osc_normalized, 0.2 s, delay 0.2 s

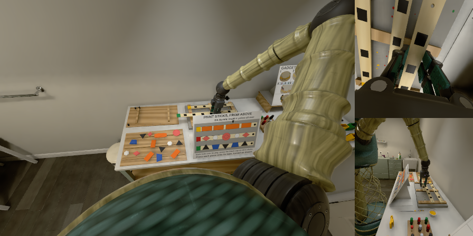R 581 -591 95, 0 1 -100, -93 38 0, 31. Base. Head -27 50. Camera 119 -37 818, 58 -29 -76, -45 -89 0

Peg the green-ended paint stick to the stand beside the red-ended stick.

[-0.209, -0.225, -0.012, 0.000, 0.000, 0.000, 0.61, 0.000, 0.000, 0.000, 0.000, 0.000]
